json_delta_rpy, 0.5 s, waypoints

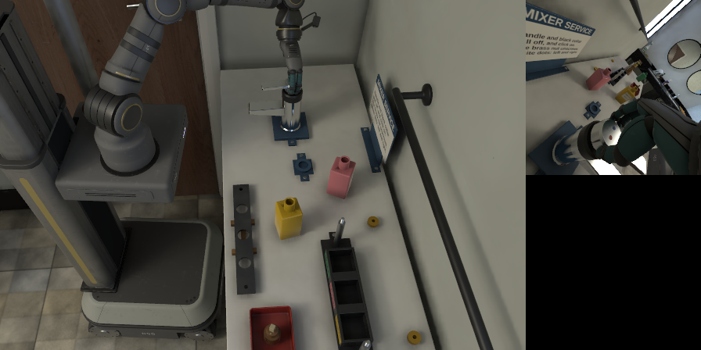R 468 189 169, -6 -1 -100, 15 -99 0, 34, tips 11 15 104, 20 63 105, 3 61 105. Base. Camera 428 -743 1007, -2 60 -80, 100 4 0

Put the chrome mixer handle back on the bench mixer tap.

{"arm": {"position": {"x": -0.5, "y": -0.2, "z": -19.2}, "rotation": {"roll": -0.1, "pitch": 0.1, "yaw": 0.1}, "grip": 0.24, "thumb": {"thumb_x": 7.1, "thumb_y": 45.1, "thumb_z": -21.8}, "index": {"index_x": -3.3, "index_y": -32.6, "index_z": -13.1}, "middle": {"middle_x": 0.8, "middle_y": -17.7, "middle_z": -6.8}}, "base": {"forward": -0.1, "left": -0.1, "turn_left": 0.0}}
